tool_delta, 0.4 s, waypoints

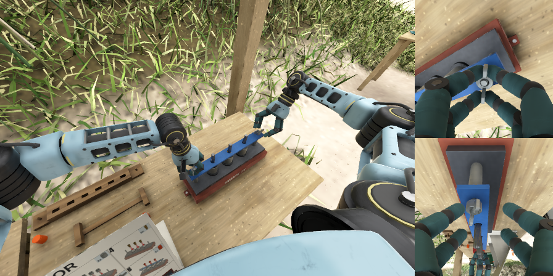R 243 487 448, -44 85 -29, 56 1 -83, 44, tips 18 -30 131, 19 30 131, -19 30 131, -19 -30 131. L -50 499 268, 20 98 3, -98 20 -6, 0, tips 19 9 130, 19 -5 130, -19 -7 130, -19 7 130. Base. Camera 675, 0 77 64, 100 0 0

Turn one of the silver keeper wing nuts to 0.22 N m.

R489541510500500500501t500499500i500501500m500501500r500500500 L501501503500507532501t500482490i499530478m499527483r499473482 B500500500
